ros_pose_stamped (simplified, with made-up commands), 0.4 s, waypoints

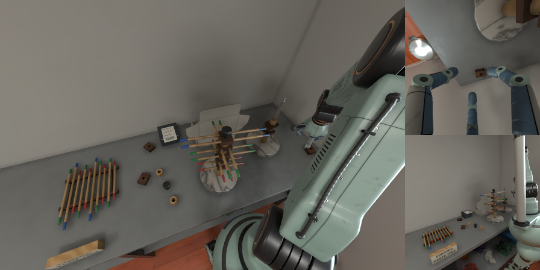R 259 -445 205, 3 -24 -97, 62 -76 21, 62, tips 0 -39 147, 34 19 147, -34 19 147. Base. Head -22 50. Camera 39 181 766, 59 -24 -77, -38 -93 0
pose: {position: {x: 0.2592, y: -0.4446, z: 0.2052}, orientation: {x: 0.937, y: 0.326, z: -0.027, w: 0.121}}
gripper: {position: 0.0618}
thumb: {thumb_x: 0.0000, thumb_y: -0.0390, thumb_z: 0.1467}
index: {index_x: 0.0339, index_y: 0.0194, index_z: 0.1468}
middle: {middle_x: -0.0336, middle_y: 0.0192, middle_z: 0.1468}
base: {forward: 0.0000, left: 0.0000, turn_left: 0.000}
head: {pan: -0.386, tilt: 0.878}

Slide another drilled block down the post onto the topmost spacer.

pose: {position: {x: 0.2310, y: -0.5487, z: 0.1170}, orientation: {x: 0.852, y: 0.520, z: 0.002, w: 0.063}}
gripper: {position: 0.0619}
thumb: {thumb_x: 0.0000, thumb_y: -0.0391, thumb_z: 0.1467}
index: {index_x: 0.0341, index_y: 0.0194, index_z: 0.1467}
middle: {middle_x: -0.0337, middle_y: 0.0192, middle_z: 0.1467}
